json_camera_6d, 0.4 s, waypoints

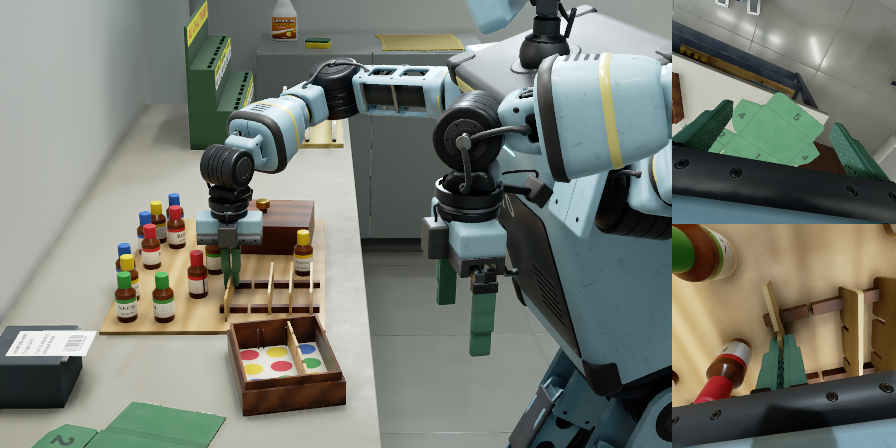R -185 97 1726, 0 93 36, 100 0 0, 3. L 136 101 1047, 0 93 37, 18 36 -91, 110. Base. Camera 761, 0 -93 -37
{"right": {"position": [-0.185, 0.097, 1.726], "rotation": [0.003, -0.361, 0.933, 1.000, 0.004, -0.001], "gripper": 0.003}, "left": {"position": [0.136, 0.101, 1.047], "rotation": [0.983, -0.065, 0.170, 0.182, 0.360, -0.915], "gripper": 0.110}, "base": [0.000, 0.000, 0.000]}

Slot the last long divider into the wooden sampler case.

{"right": {"position": [-0.185, 0.088, 1.723], "rotation": [0.004, -0.361, 0.933, 1.000, 0.004, -0.002], "gripper": 0.000}, "left": {"position": [0.136, 0.101, 1.047], "rotation": [0.983, -0.065, 0.170, 0.182, 0.361, -0.915], "gripper": 0.110}, "base": [0.000, 0.000, 0.000]}
